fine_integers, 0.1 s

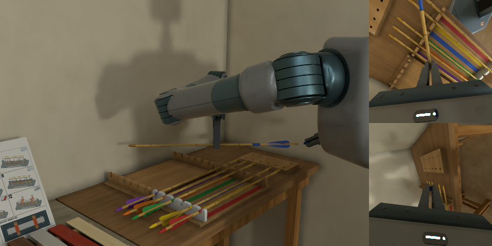R 548 -231 152, 75 41 -51, -61 13 -78, 8. L 668 127 147, -1 -1 -100, -94 34 1, 7. Base. Camera -620 803 581, 90 -38 -23, -39 -92 0
54775,-23114,15228,-15687,14474,-3851,844,66787,12696,14696,17989,-25587,-22,725,0,0,0

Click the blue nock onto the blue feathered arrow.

54518,-21614,15422,-14847,15082,-3164,0,67130,12109,14701,18001,-25619,29,47,-1,-7,-3
